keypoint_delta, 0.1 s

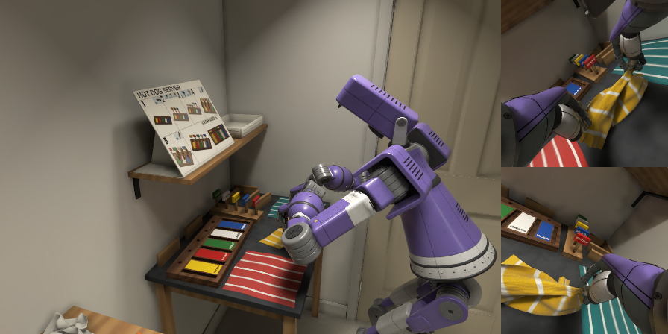R 204 685 1321, -2 100 2, -71 -3 70, 0, tips 17 57 119, 24 61 125, 5 40 120, -13 50 122. L 146 684 1158, -2 100 2, 77 3 -64, 0, tips 16 -52 119, 23 -55 125, 3 -54 125, -13 -49 122. Base. Camera 792, -1 34 94, 100 2 0

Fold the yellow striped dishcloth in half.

R515517495503499498503500498t504522485i495480491m500498499r500500500 L515516495503500497503501497t504477486i497520489m501511495r500500500
